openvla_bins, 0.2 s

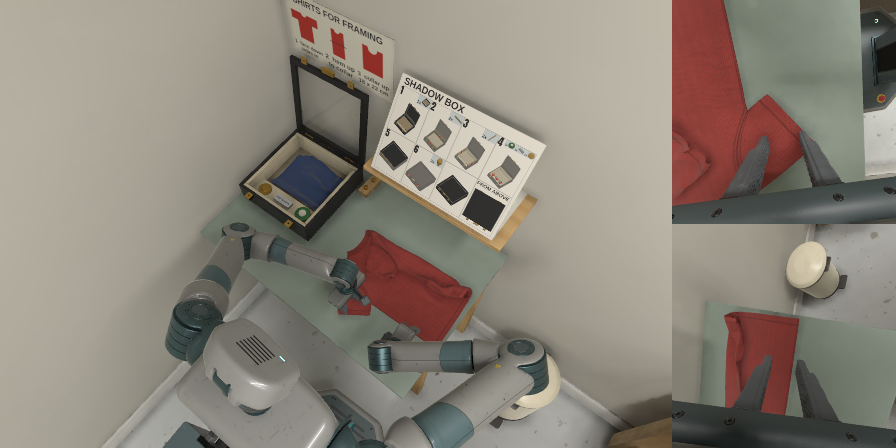R 229 341 1474, 43 1 90, -47 86 22, 38. L 46 269 1631, 8 49 87, -63 70 -33, 47. Base. Camera 1565, -9 -49 -87

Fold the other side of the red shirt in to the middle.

128 128 128 128 128 128 75 129 127 129 128 128 128 84 128 128 128
